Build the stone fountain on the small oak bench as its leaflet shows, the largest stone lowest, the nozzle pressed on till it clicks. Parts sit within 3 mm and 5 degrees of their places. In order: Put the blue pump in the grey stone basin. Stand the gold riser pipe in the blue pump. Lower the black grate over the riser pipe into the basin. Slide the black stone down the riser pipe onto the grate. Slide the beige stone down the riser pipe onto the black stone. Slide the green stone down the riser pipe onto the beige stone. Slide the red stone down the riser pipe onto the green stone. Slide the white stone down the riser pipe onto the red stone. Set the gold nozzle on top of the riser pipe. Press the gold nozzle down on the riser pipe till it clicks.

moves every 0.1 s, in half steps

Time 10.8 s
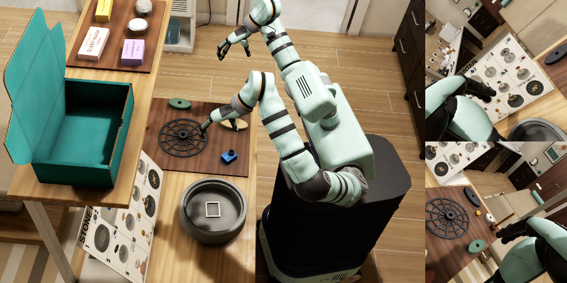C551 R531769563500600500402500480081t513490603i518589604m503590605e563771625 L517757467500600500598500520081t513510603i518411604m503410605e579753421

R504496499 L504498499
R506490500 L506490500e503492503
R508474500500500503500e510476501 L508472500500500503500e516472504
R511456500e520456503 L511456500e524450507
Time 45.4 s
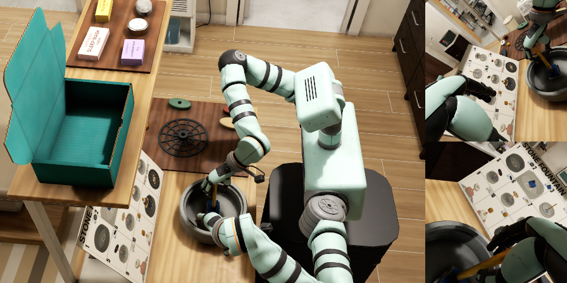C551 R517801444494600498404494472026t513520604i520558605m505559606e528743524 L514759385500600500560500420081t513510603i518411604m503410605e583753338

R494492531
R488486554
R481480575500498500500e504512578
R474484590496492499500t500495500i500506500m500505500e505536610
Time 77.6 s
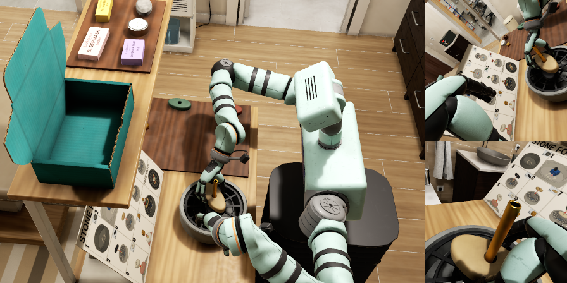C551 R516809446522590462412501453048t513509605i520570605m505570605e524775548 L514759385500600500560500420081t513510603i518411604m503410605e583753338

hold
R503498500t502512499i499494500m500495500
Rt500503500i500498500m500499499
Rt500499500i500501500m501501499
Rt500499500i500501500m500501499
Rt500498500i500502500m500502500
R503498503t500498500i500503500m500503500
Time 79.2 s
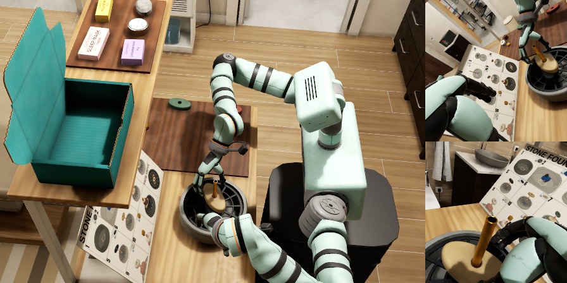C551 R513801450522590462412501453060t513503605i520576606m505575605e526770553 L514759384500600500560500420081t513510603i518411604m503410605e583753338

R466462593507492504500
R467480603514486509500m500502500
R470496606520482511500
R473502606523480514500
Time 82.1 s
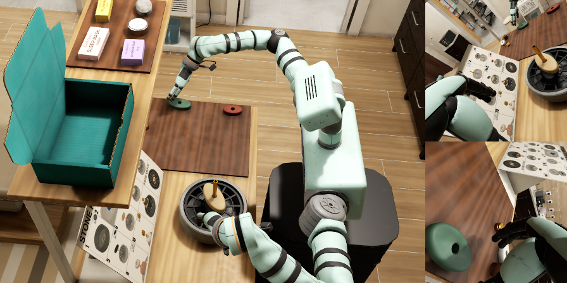C551 R479817565460590516463500407064t513501605i520577606m505578605e574780599 L514759385500600500560500420081t513510603i518411604m503410605e583753338

hold
R508510497
R517524494500498500500
R521534493
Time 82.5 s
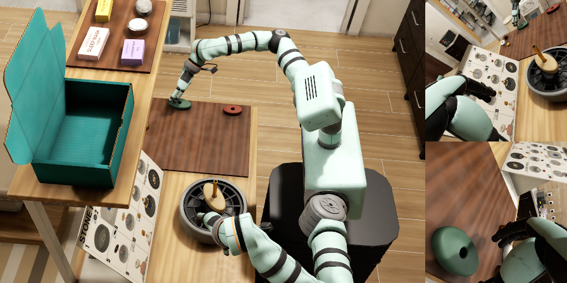C551 R481821564459590516463500407064t513501605i520577606m505578605e575780599 L514759385500600500560500420081t513510603i518411604m503410605e583753338

R523538492
R517534494
R508528497
R504524499
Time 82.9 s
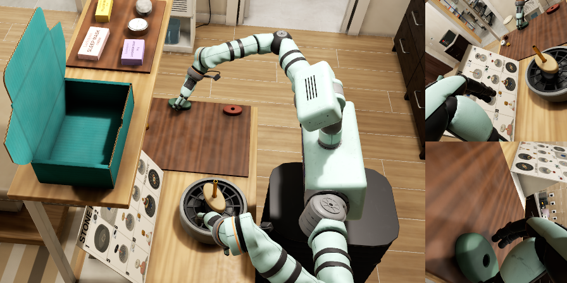C551 R484829563459590516463500407064t513501605i520577606m505578605e577782600 L514759385500600500560500420081t513510603i518411604m503410605e583753338

R503520500
R503510500
hold
hold
Rt500502500i500498500m500497500
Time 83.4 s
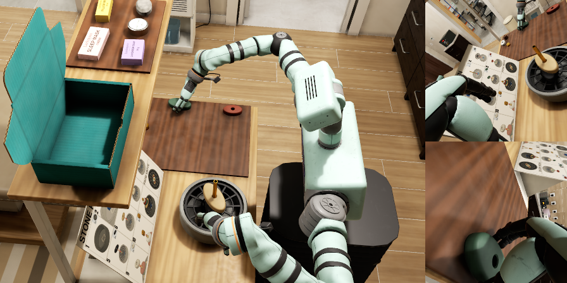C551 R484831563460590516463500407064t513501605i520577606m505578605e577784600 L514759385500600500560500420081t513510603i518411604m503410605e583753338

Rt500504500i500496500m500495500
Rm500495500
Rt500504500i500496500m500495500
Rt500504500i500496500m500495500
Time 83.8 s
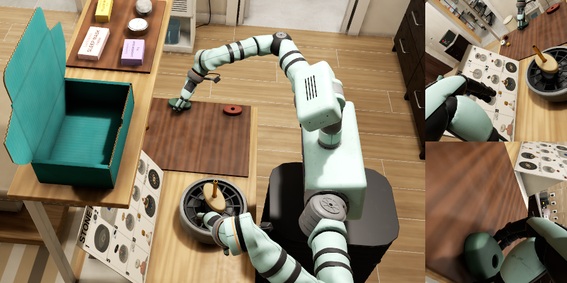C551 R484831563460590516463500407055t513505605i520573606m505572605e577784600 L514759385500600500560500420081t513510603i518411604m503410605e583753338

Rt500504500i500496500m500495500
Rt500504500i500496500m500495500
Rt500504500i500495500m500501500
Rt500504500i500495500
Rt500499500i500498500
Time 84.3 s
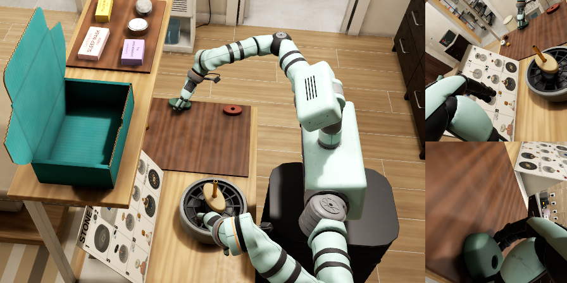C551 R484831563460590516463500407048t513509605i520568606m505571605e577784600 L514759385500600500560500420081t513510603i518411604m503410605e583753338

Rt500504500m500496500
Rt500510499i499495499m500493499
R501494499t501514498i499493499m500491498
R501476499
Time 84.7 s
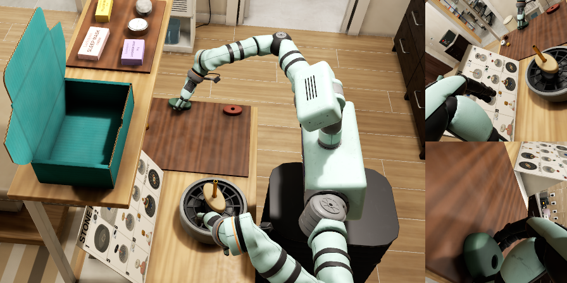C551 R484831563460590516463500407045t513510604i520567605m506568605e577784600 L514759385500600500560500420081t513510603i518411604m503410605e583753338

R503454500t501514498i499492499m500492499
R504428493500498500500
R507408482501494501500t500514498
R513406459500484500500
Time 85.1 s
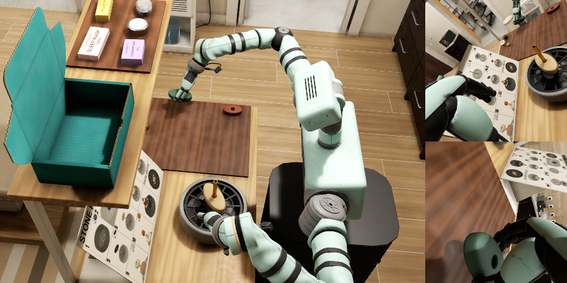C551 R484814560459590515467500406045t514510604i520567605m506568605e577778600 L514759385500600500560500420081t513510603i518411604m503410605e583753338

R520418438500476500500
R524436419499470501500
R527450405499466501500
R529458401500464500500
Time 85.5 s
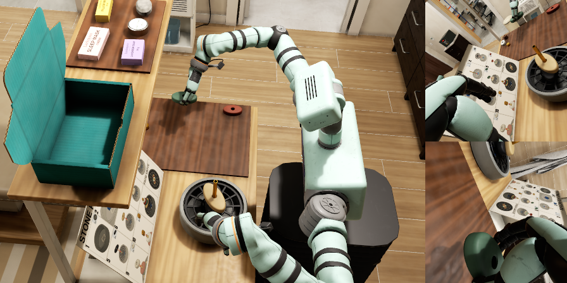C551 R490802542456590505489500401045t514510604i520567605m506568605e572776598 L514759385500600500560500420081t513510603i518411604m503410605e583753338

R529462401499464499500e446504480
R527462400499462499500e444502477
R527462400499462499500
R529462401499462499500
